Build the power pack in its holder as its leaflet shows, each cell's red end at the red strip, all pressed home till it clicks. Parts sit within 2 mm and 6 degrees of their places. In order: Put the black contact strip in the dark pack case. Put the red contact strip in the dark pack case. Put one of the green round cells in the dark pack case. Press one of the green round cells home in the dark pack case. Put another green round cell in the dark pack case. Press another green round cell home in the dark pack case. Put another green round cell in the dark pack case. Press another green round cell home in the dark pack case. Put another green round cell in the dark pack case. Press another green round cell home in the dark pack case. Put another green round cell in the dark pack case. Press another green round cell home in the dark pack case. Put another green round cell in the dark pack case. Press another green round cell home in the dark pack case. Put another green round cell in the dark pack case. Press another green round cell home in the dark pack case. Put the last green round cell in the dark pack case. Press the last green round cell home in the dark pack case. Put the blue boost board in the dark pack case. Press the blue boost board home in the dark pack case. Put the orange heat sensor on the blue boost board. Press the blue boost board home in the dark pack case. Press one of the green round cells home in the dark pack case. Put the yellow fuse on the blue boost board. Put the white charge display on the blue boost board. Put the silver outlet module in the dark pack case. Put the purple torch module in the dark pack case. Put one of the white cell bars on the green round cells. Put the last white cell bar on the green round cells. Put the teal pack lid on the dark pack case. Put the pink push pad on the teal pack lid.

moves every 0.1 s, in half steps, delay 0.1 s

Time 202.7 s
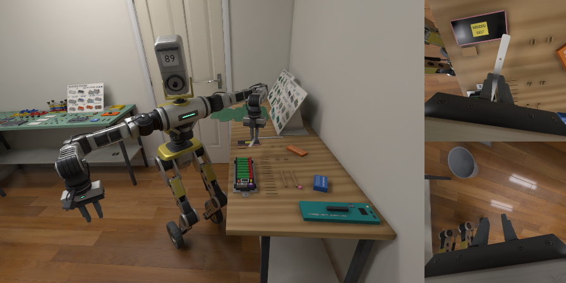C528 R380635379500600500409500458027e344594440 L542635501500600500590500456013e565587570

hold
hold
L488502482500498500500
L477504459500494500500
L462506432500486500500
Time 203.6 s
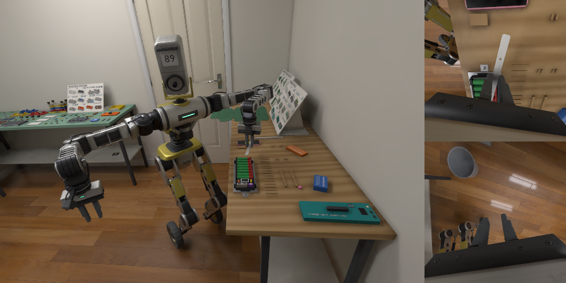C528 R380635379500600500409500458027e344594440 L531637482500600501595500469013e566584545

L444510402497474500500
L453516418499482502500
L465520439499488502500
L480524466
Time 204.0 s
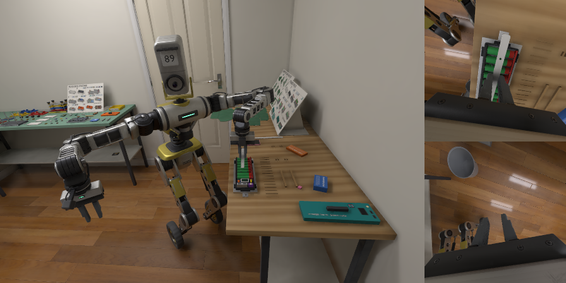C528 R380635379500600500409500458027e344594440 L520639462500600501599500487013e560582522

L494522488498498499500
L501516498
L500508500
L500504500
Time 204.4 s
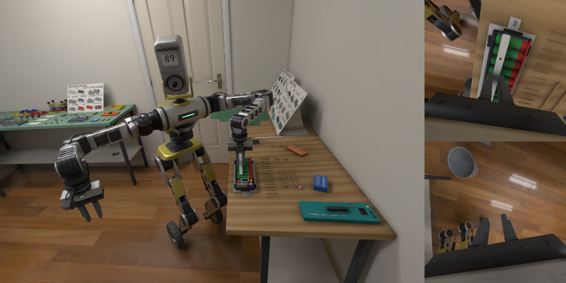C528 R380635379500600500409500458027e344594440 L517644458500600500599500490013e558584517

hold
hold
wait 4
L503508500
L503518500
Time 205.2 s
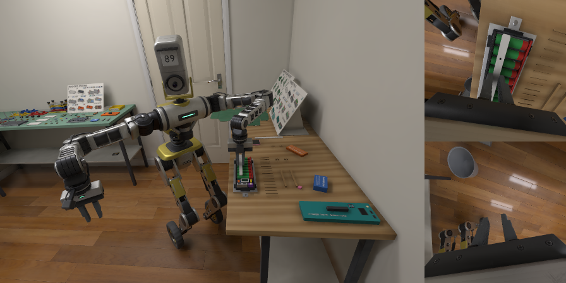C528 R380635379500600500409500458027e344594440 L517644458500600500599500489013e558584517

L501518498
L500512500
L500506500
hold
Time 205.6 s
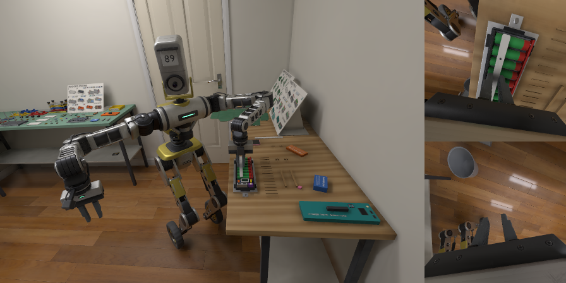C528 R380635379500600500409500458027e344594440 L517647457500600500599500489013e558586517

hold
L500502500
L500500500500500500510
L500500500500500500507
L500496500
L500476503
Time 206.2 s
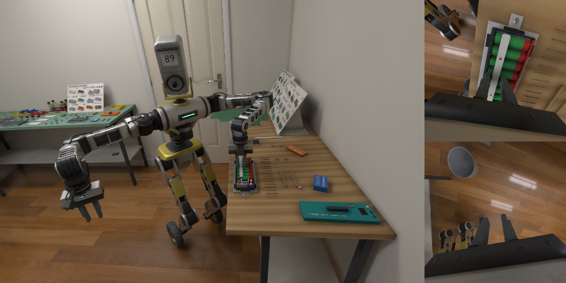C528 R380635379500600500409500458027e344594440 L517647457500600500599500489021e558586517

L506456512500502500508
L526450540500514500500
L545456571500526500500
L559474590500540500500
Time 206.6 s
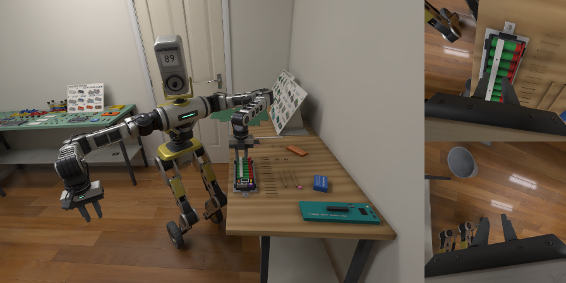C528 R380635379500600500409500458027e344594440 L520639461500600500599500485028e560583521

L564492601502550501500e531506620
L567500603502556501500e521510627
L566500605500562500500
L566502605500566500500
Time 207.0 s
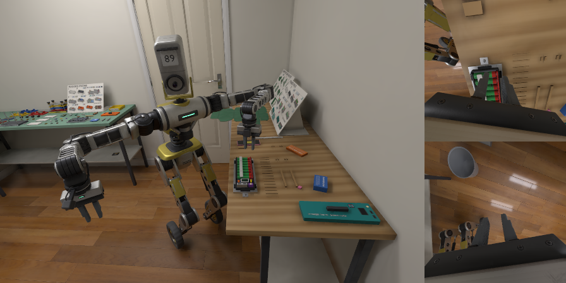C528 R380635379500600500409500458027e344594440 L533636482500600499588500453028e566583547

L567502603503568500500
L567502603503568500500
L567500603502568501500
L566500605500566500500
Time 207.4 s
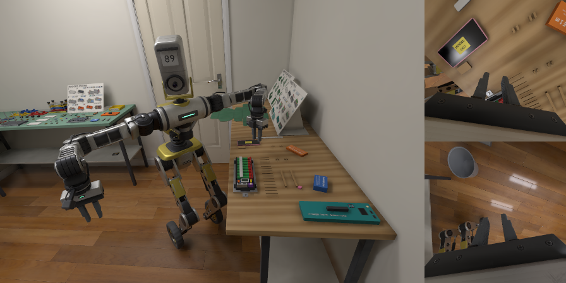C528 R380635379500600500409500458027e344594440 L547636504500600499555500416028e563589575

L567502603501562498500
L567502603501556498500
L565502602503550500500e440526575
L557514586503538500500e450526553
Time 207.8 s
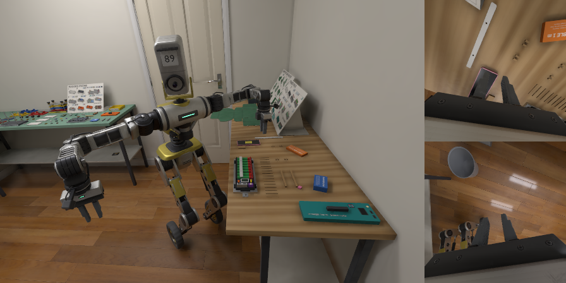C528 R380635379500600500409500458027e344594440 L561636527500600499512499401028e551595598

L543528564500526500500e460516540
L525532537e475506522
L508526516
L502516501501500498500
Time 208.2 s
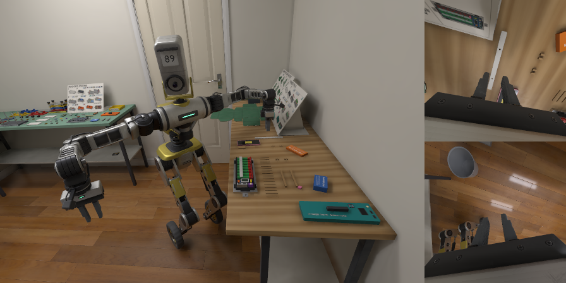C528 R380635379500600500409500458027e344594440 L570641542499600499491499400028e542599607

L500510500
hold
L501502498
hold
